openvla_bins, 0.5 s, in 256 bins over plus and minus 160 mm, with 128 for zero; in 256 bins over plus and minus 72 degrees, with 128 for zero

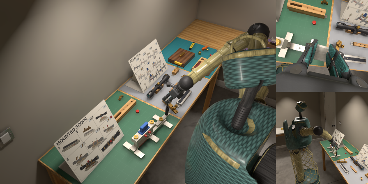R 204 45 1671, -39 43 82, 65 -50 57, 35. Base. Camera 1347, 1 -75 -66

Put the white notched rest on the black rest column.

128 131 130 128 128 128 0 128 128 128
